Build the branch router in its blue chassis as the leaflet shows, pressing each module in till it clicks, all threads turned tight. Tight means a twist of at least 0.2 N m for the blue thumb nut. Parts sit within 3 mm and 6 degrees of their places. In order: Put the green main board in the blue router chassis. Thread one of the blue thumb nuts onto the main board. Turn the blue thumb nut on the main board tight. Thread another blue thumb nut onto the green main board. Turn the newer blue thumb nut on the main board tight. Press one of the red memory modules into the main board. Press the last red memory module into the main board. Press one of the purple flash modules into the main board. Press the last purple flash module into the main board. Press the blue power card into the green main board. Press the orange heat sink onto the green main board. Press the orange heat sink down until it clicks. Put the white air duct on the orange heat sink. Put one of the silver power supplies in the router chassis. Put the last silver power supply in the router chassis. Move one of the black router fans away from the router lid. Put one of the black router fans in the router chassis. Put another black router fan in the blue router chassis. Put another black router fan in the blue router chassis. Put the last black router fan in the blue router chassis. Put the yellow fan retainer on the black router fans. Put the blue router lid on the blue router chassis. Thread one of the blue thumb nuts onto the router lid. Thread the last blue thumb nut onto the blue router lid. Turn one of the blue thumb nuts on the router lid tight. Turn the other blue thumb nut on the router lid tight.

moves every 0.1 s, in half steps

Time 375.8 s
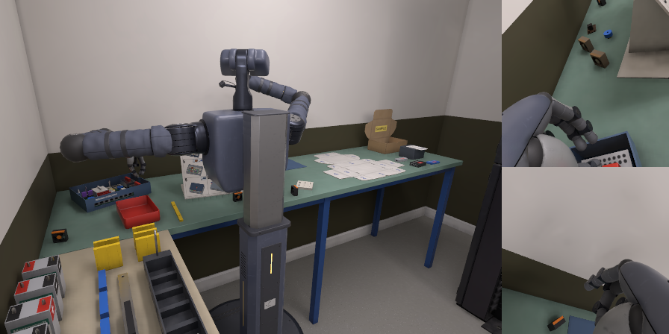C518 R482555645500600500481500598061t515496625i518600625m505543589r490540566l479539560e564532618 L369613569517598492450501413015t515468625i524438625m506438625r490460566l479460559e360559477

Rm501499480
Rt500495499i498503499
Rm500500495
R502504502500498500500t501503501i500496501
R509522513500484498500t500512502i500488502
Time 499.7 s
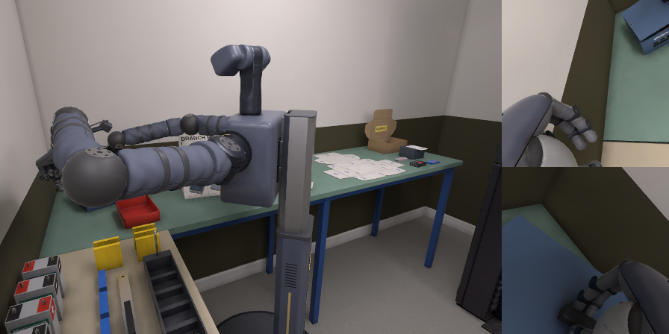C518 R341615558499600503427497568011t515533624i524559626m507560625r490543556l478542551e435555570 L373577437500600500587500450019t515471624i524436625m506436625r490460566l478461559e439541358

R502498498
R500500500
R500506500
R500510500
R502512500
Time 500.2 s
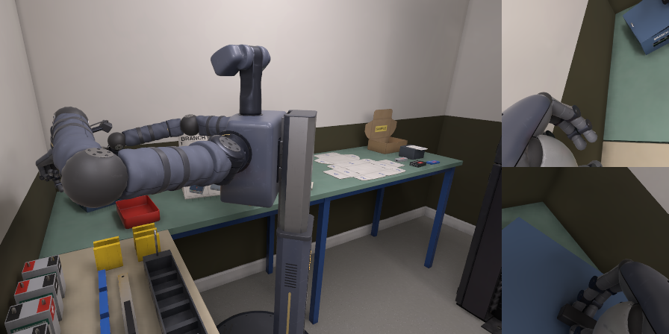C518 R341616558499600503427497568011t515533624i524559626m506559625r490543556l478542551e435556569 L373577437500600500587500450019t515471624i524436625m506436625r490460566l478461559e439541358

R502512500
R502514500
hold
hold
R502498500e502488502
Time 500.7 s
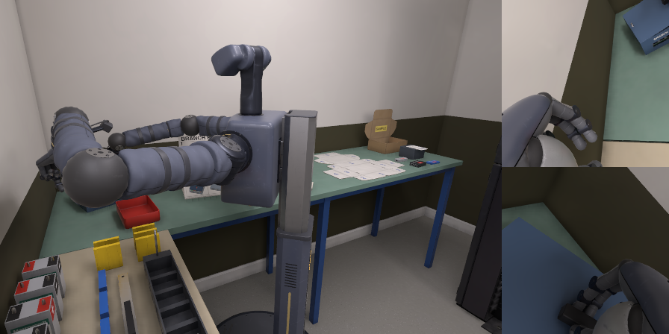C518 R341616557498600503427497568011t515533624i524559626m506560625r490543556l478542551e435556569 L374577437500600500587500450019t515471624i524436625m506436625r490460566l478461559e439541358

R502482500
R500468502
R500462500t503516494
R502474500
hold
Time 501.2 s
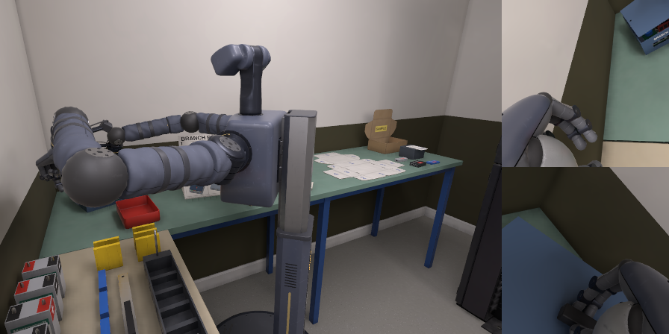C518 R341611558499600503427497568011t516533624i524559626m507560625r490543556l478542551e435552570 L373577437500600500587500450019t515471624i524436625m506436625r490460566l478461559e439541358

R500498500
hold
hold
hold
R500496498506500498500
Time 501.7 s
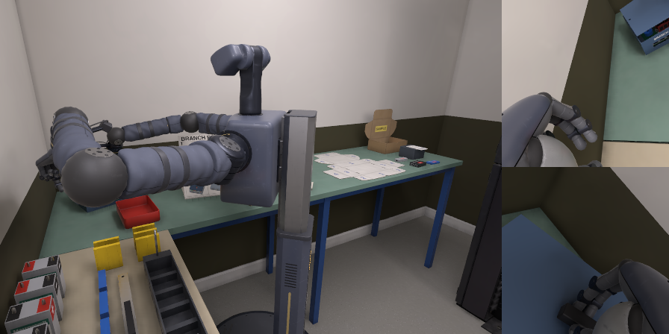C518 R341611558499600503427497568011t516533624i524559626m507560625r490543556l478542551e435552570 L373577437500600500587500450019t515471624i524436625m506436625r490460566l478461559e439541358

R498496498510498497500
R498496498508498497500
hold
hold
hold
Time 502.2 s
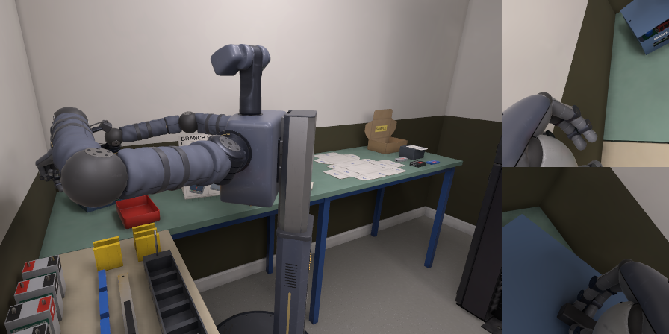C518 R341611558501600508426495567011t516533624i524559626m507560625r490543556l478542551e434552567 L373577437500600500587500450019t515471624i524436625m506436625r490460566l478461559e439541358

R502500502498502502500
R502504502496502504500
R502508500
R502508500
R502504500500498500500
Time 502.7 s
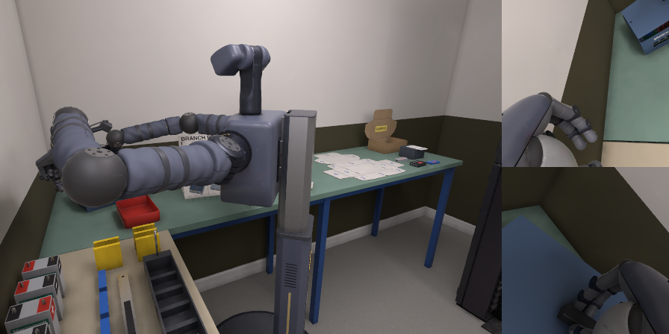C518 R341613558500600506427496568011t516533624i524559626m507560625r490543556l478542551e434553568 L373577437500600500587500450019t515471624i524436625m506436625r490460566l478461559e439541358

R502500500500496500500t501516495i498490496
R500496498
R498496498
R498496498500504500500
R500498498500508500500
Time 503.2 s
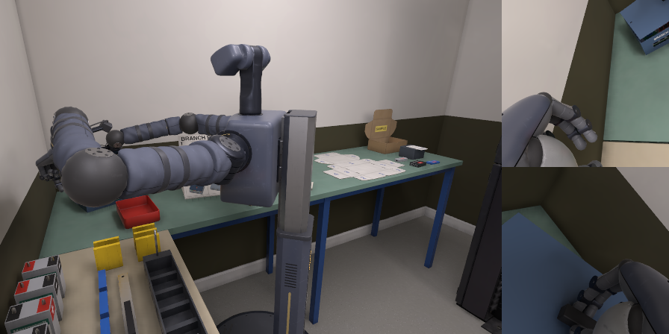C518 R340613558500600506427496568011t515533624i523559625m507560625r490543556l478542551e434553568 L373577437500600500587500450019t515471624i524436625m506436625r490460566l478461559e439541358

R502496500
R504496502
R504498502
R502500500500496500500
R502502500498496502500
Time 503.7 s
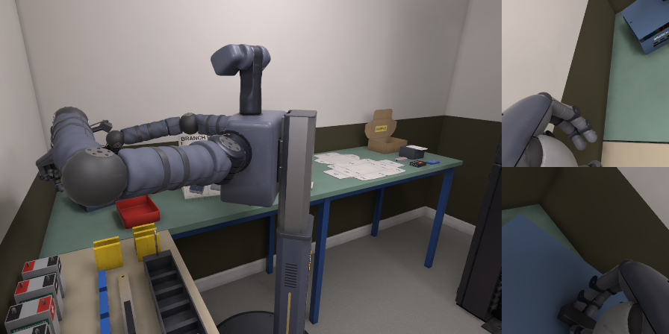C518 R341613558500600506427496568011t515533624i523559625m507560625r490543556l478542551e434554568 L373577437500600500587500450019t515471624i524436625m506436625r490460566l478461559e439541358

R502504500496498504500
R502504502496500506500
R500504504496500506500
R502502500
R504500496
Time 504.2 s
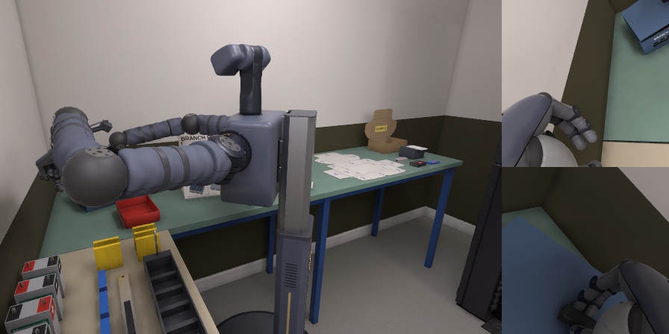C518 R341615558496600502427495568011t515533624i523559625m506560625r490543556l478542551e435555571 L373577437500600500587500450019t515471624i524436625m506436625r490460566l478461559e439541358

hold
R500500502
R500504502
R502510500
R502514500
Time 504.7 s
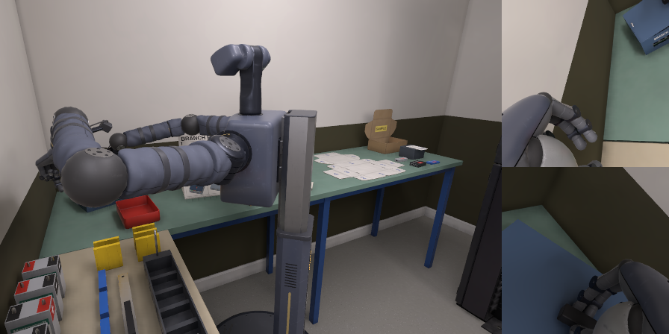C518 R341616558496600502427495568011t515533624i523559625m506559625r490543556l478542551e435555571 L373577437500600500587500450019t515471624i524436625m506436625r490460566l478461559e439541358

R502514502
hold
hold
hold
R502498502
R502482502
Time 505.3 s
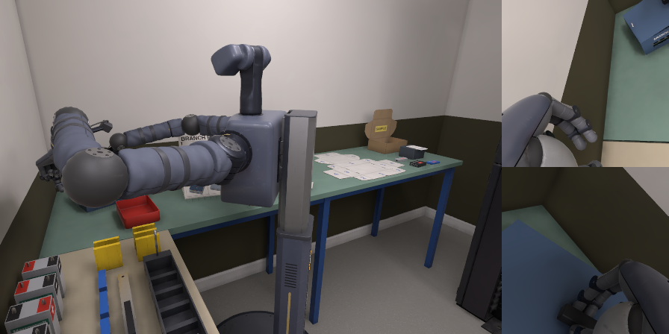C518 R341616558496600502427496568011t515533624i523559625m507560625r490543556l478542551e435556571 L373577437500600500587500450019t515471624i524436625m506436625r490460566l478461559e439541358

R500470502e500478502 Le500502500
R500462502
R504472500
hold
hold
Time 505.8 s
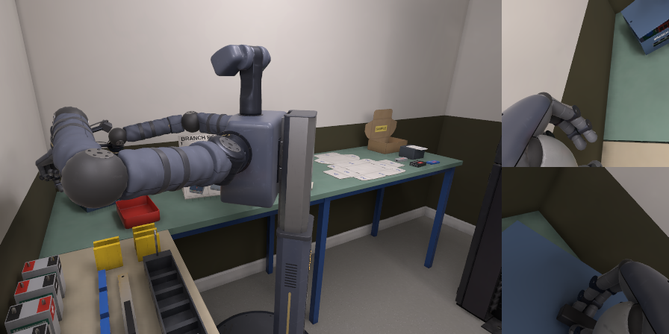C518 R341611558496600503427495568011t515533624i523559625m507560625r490543556l478542551e435552571 L373577437500600500587500450019t515471624i524436625m506436625r490460566l478461559e439541358

hold
Rt502516494i499492497m499493497
hold
hold
R500498498
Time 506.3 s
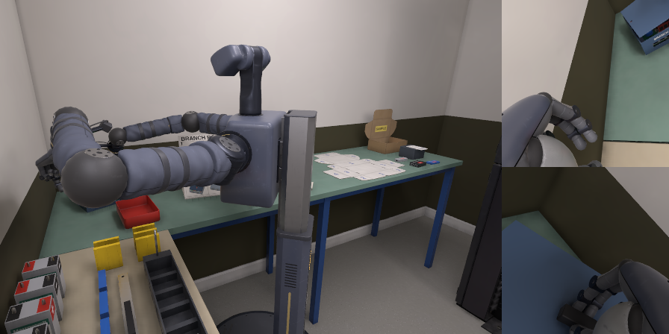C518 R341611558496600502427495568011t515533624i523559625m506560625r490543556l478542551e436552571 L373577437500600500587500450019t515471624i524436625m506436625r490460566l478461559e439541358

R500498498
hold
hold
R502494498500504504500
R502494498500506506500
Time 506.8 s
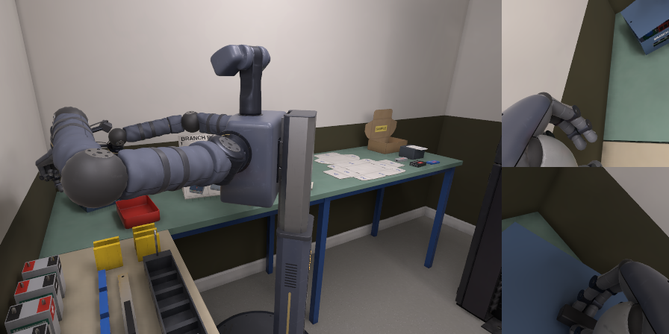C518 R341611557494600502428494569011t515533624i524559625m506560625r490543556l478542551e435552571 L373577437500600500587500450019t515471624i524436625m506436625r490460566l478461559e439541358

R502496500500504504500
hold
hold
hold
hold
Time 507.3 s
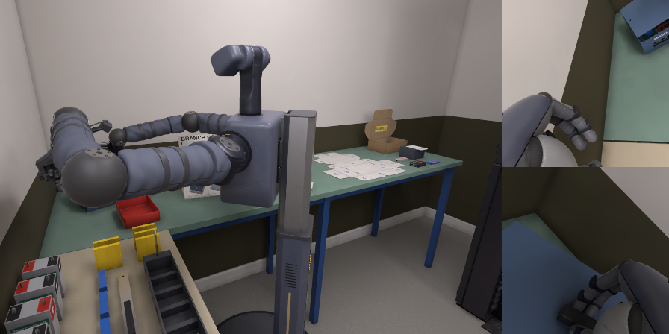C518 R341611557493600502429494570011t515533624i524559625m506560625r490543556l478542551e436552572 L373577437500600500587500450019t515471624i524436625m506436625r490460566l478461559e439541358

hold
hold
R502496502
hold
hold
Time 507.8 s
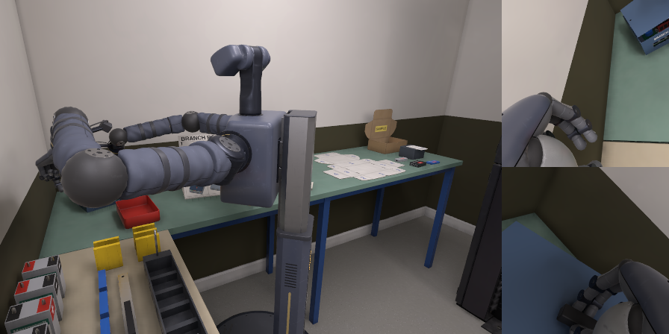C518 R341611558493600502429494570011t515533624i524559625m506560625r490543556l478542551e436552572 L373577437500600500587500450019t515471624i524436625m506436625r490460566l478461559e439541358

hold
R500500498502500500500
R500504498504500498500
R500508498
R500508500
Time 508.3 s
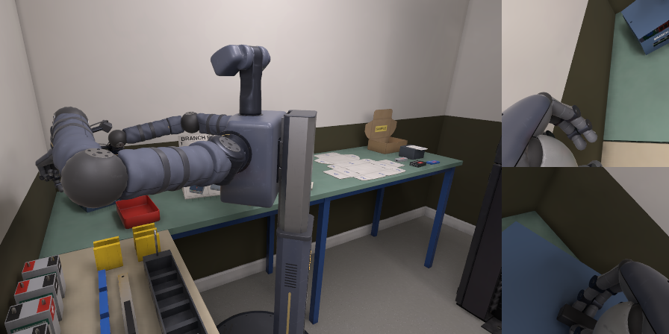C518 R341612558494600504429493570011t515533624i524559625m506560625r490543556l478542551e435553571 L373577437500600500587500450019t515471624i524436625m506436625r490460566l478461559e439541358

R502504500500498500500
R502500500500496500500
hold
R500496498
R498496498500504502500
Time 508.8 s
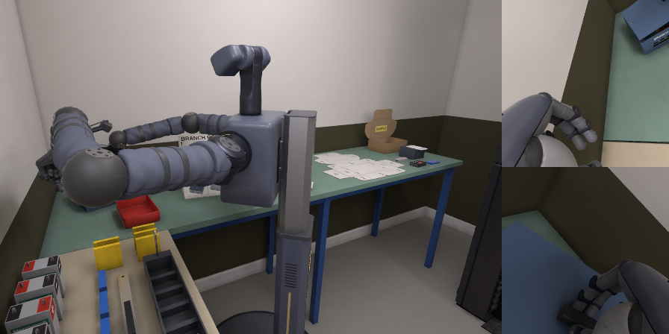C518 R341613558494600504428493569011t515533624i524559625m506560625r490543556l478542551e435553571 L373577437500600500587500450019t515471624i524436625m506436625r490460566l478461559e439541358

R500496498500508502500
R502498500500506500500
R504496502
R502498502500498500500
R500498500500496500500
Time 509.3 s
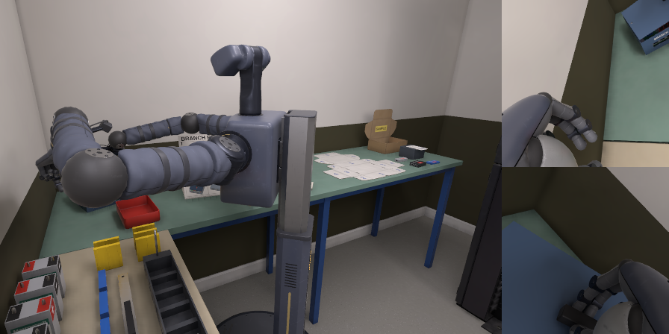C518 R341613558494600504429493571011t515533624i524559625m506560625r490543556l478542551e435553571 L373577437500600500587500450019t515471624i524436625m506436625r490460566l478461559e439541358

R500502500498498502500
R502504500496500504500
R502506502496500506500
R502504504496500506500
R504500500
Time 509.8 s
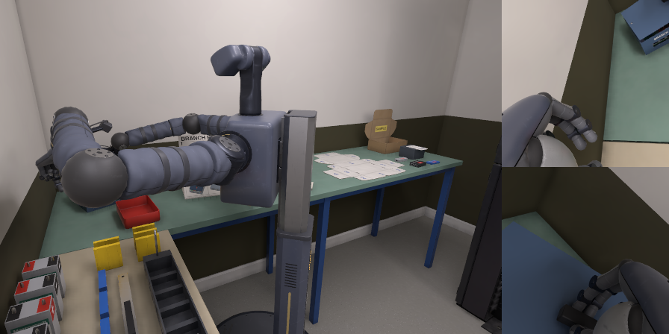C518 R341615558490600501429493570011t515533624i524559625m506560625r490543556l478542551e436555573 L373577437500600500587500450019t515471624i524436625m506436625r490460566l478461559e439541358

R504498496498500500500t502516495m500492496
R502498498
R500500500
R500506500
R502510500
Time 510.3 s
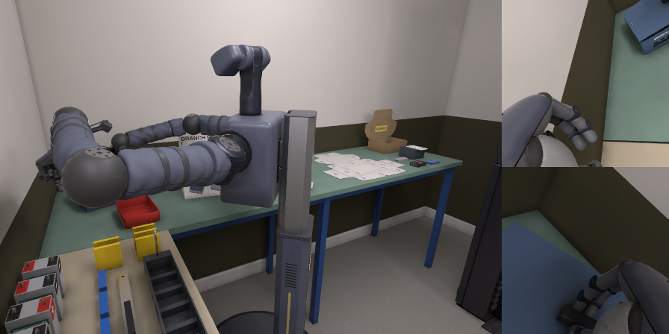C518 R341616558491600500429494570011t515533624i524559625m507559625r490543556l478542551e436555573 L373577437500600500587500450019t515471624i524436625m506436625r490460566l478461559e439541358

R502512500
R502510500
R500504500
R500500500
hold
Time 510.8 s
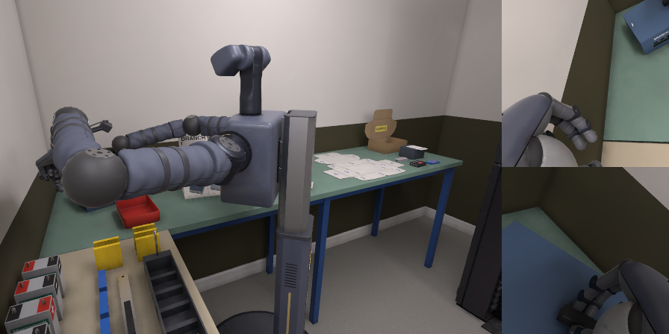C518 R341618558491600500429493570012t515532624i523559625m507560626r490543556l478542551e436557573 L373577437500600500587500450019t515471624i524436625m506436625r490460566l478461559e439541358

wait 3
R500500500t501508498i499496499m500496499
Rt500499500i500499500m500499500
Rt500499500i500502500m500502500
Rt500498500i500503500m500503500
Rt500497500i500504500m500504500
R502500500t500496500i500505500m500505500r500499502l500499501
Ri500504500r500497503l501497503
Rt500499500i500503500r500498506l501498505
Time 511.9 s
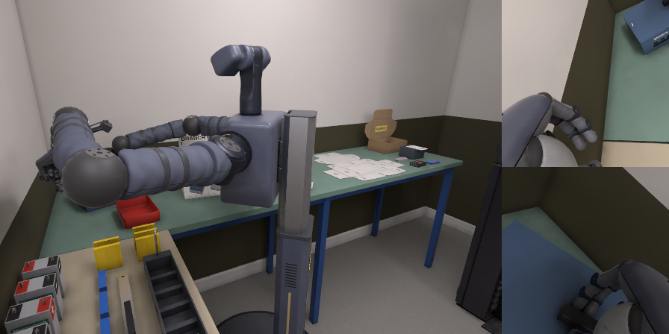C518 R341618558491600500429493570023t515527624i523565625m507565625r490541558l478540552e436557573 L373577437500600500587500450019t515471624i524436625m506436625r490460566l478461559e439541358

Rr500499504l500499503
Rr500500503l500500502
R500488500r500500502l500500502
R500466500r500500502e500476504
R500452500r500500502e504470504
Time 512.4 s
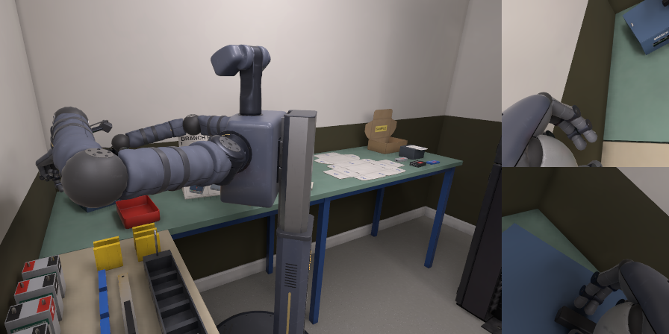C518 R341615558491600500429493570024t515527624i524566625m507566625r490540563l478539557e436555573 L373577437500600500587500450019t515471624i524436625m506436625r490460566l478461559e439541358

R502454500r500500502l501500502e504472504
R502468500r500500502
Rr500500502
Rl500500501
hold
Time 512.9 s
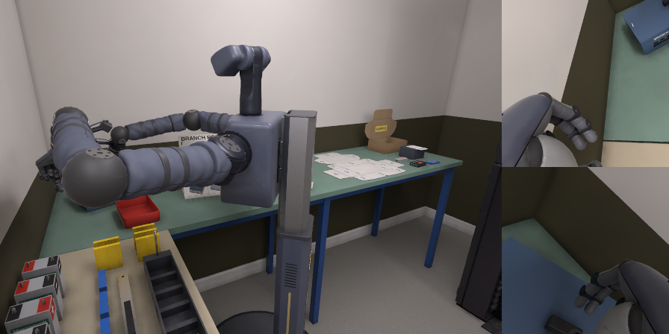C518 R341608558491600500429493570024t515527624i524566625m507566625r490540566l479539559e437551574 L373577437500600500587500450019t515471624i524436625m506436625r490460566l478461559e439541358

R500500500
hold
R500494500
R500470500
R500440500
R500404500
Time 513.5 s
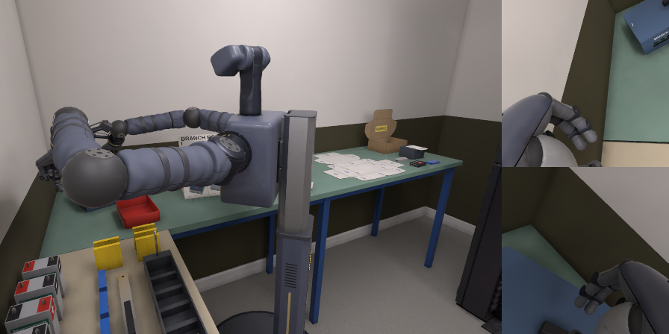C518 R341599558491600500429493570024t515527624i524566625m507566625r490540566l479539559e437548574 L373577437500600500587500450019t515471624i524436625m506436625r490460566l478461559e439541358

R500378500e506440494
R500366500e507434488
R500364500e507440482
R500366500e504440472
R496372502500494500500
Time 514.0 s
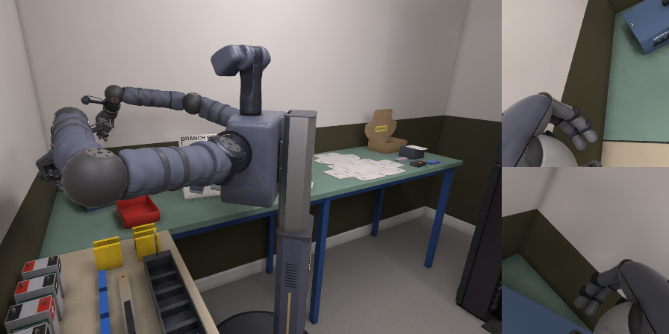C518 R341564558491600500429493570024t515527624i524566625m507566625r490540566l479539559e438532570 L373577437500600500587500450019t515471624i524436625m506436625r490460566l478461559e439541358

R475400516502472498500
R462436532504448496500
R479472539506432498500
R514494537506424498500
R558502530506424498500e557516612
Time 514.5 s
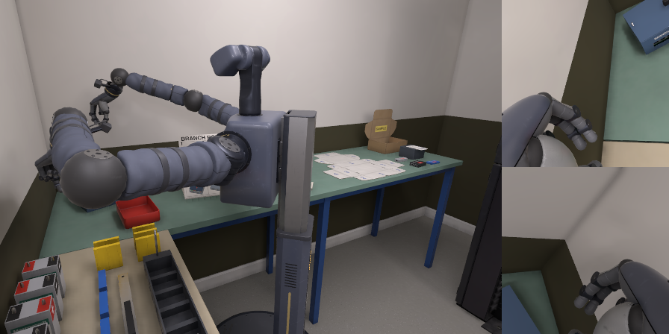C518 R339552565494600500403494523024t515527624i524566625m507566625r490540566l479539559e440529572 L373578437500600500587500450019t515471624i524436625m506436625r490460566l478461559e439541358

R595500518504428498500
R612500503502438498500
R613502491502450498500
R587512490502466496500
R555522492500480496500
